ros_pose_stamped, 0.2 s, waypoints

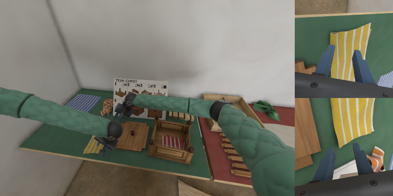R 797 119 68, 12 53 -84, 10 84 54, 33. L 583 197 69, 21 47 -86, 40 76 51, 33. Camera 152 -10 719, 79 -10 -60, -13 -99 0
right_pose: {position: {x: 0.7973, y: 0.1188, z: 0.0678}, orientation: {x: 0.064, y: 0.957, z: 0.279, w: 0.045}}
right_gripper: {position: 0.0330}
left_pose: {position: {x: 0.5834, y: 0.1972, z: 0.0695}, orientation: {x: 0.229, y: 0.937, z: 0.261, w: 0.047}}
left_gripper: {position: 0.0333}

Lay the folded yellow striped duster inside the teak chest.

right_pose: {position: {x: 0.7937, y: 0.1235, z: 0.0757}, orientation: {x: -0.067, y: 0.966, z: 0.245, w: 0.049}}
right_gripper: {position: 0.0360}
left_pose: {position: {x: 0.5924, y: 0.2143, z: 0.0765}, orientation: {x: 0.355, y: 0.909, z: 0.210, w: 0.052}}
left_gripper: {position: 0.0363}
